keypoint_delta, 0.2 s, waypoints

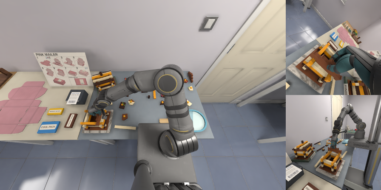R -287 586 219, 0 100 0, -100 0 0, 10, tips 13 29 104, 18 52 105, 4 51 105. Base. Head 0 58. Camera 744, 0 85 53, 100 0 0

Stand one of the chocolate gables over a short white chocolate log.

R504504501485500497505499496t500508498i500496498m500497498 B500500500
